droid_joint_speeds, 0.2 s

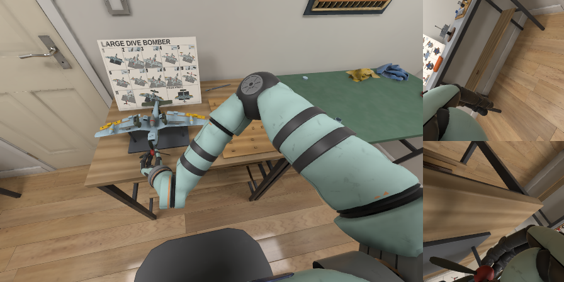R joints 105 11 -112 110 33 -91 41, 447 123 906, 100 -1 -9, -3 87 -50, 13, tips 12 27 105, 21 54 105, 6 52 105. L joints -67 67 50 138 80 -109 130, 147 556 903, -21 -1 -98, -15 -99 5, 81, tips 13 10 103, 18 -89 104, 3 -90 105. Torso joints 225. Base. Camera 146 -12 1341, 59 -13 -80, -18 -98 3

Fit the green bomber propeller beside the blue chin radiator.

[0.00, 0.00, 0.00, 0.00, 0.00, 0.00, 0.00, 0.99, 0.000, 0.000, 0.000, 0.000, 0.000, 0.000, 0.000, 0.000, 0.000, 0.00, 0.00, 0.00, 0.00, 0.00, 0.00, 0.00, 0.00, 0.000, 0.000, 0.000, 0.000, 0.000, 0.000, 0.000, 0.000, 0.000, 0.000, 0.000, 0.000, 0.00]
